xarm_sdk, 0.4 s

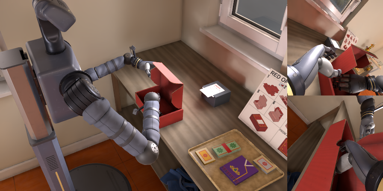R 482 -9 775, 44 -3 -90, 11 99 3, 88, tips 11 -5 124, 17 98 125, 4 98 125, -12 100 122, -28 98 106. L 553 117 902, -12 -97 -21, -99 12 0, 49, tips 14 -13 124, 21 -77 125, 4 -78 125, -12 -78 122, -27 -81 110. Base. Camera -63 -1022 1808, 33 71 -63, 89 -45 -5
right.set_servo_cartesian([482.3, -9.0, 775.0, 178.4, 26.0, 173.0])
right.set_gripper_position(783)
right.move_thumb(11.3, -5.2, 124.3)
right.move_index(16.8, 98.2, 125.1)
right.move_middle(3.9, 98.3, 125.3)
right.move_ring(-12.2, 99.9, 121.9)
right.move_little(-27.6, 98.2, 105.6)
left.set_servo_cartesian([552.6, 116.8, 901.8, 179.0, -77.7, -95.8])
left.set_gripper_position(437)
left.move_thumb(13.7, -13.0, 124.4)
left.move_index(20.9, -76.9, 125.4)
left.move_middle(4.2, -77.7, 125.1)
left.move_ring(-12.3, -78.1, 121.8)
left.move_little(-27.1, -80.6, 109.5)
base.move(0.0, 0.0, 0.0)

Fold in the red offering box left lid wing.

right.set_servo_cartesian([483.6, -13.1, 758.9, 180.2, 25.0, 173.6])
right.set_gripper_position(760)
right.move_thumb(15.4, -2.3, 125.4)
right.move_index(20.9, 97.2, 126.1)
right.move_middle(4.1, 97.7, 125.8)
right.move_ring(-12.2, 99.4, 121.9)
right.move_little(-28.1, 99.5, 104.7)
left.set_servo_cartesian([556.5, 86.0, 905.6, 178.2, -77.7, -94.9])
left.set_gripper_position(320)
left.move_thumb(14.6, -20.1, 124.4)
left.move_index(20.9, -69.1, 125.3)
left.move_middle(4.3, -70.1, 125.1)
left.move_ring(-12.3, -69.3, 121.8)
left.move_little(-27.3, -76.3, 109.5)
